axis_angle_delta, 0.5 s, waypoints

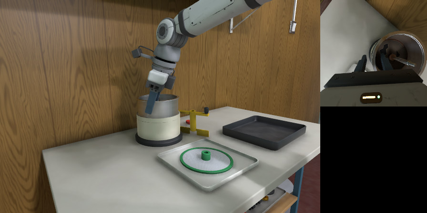R 570 9 127, 33 9 -94, 52 -85 10, 42. Camera 136 413 262, 68 -70 -22, -72 -69 -3

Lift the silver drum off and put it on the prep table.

position: 0.0 0.0 0.0; gripper: 0.0
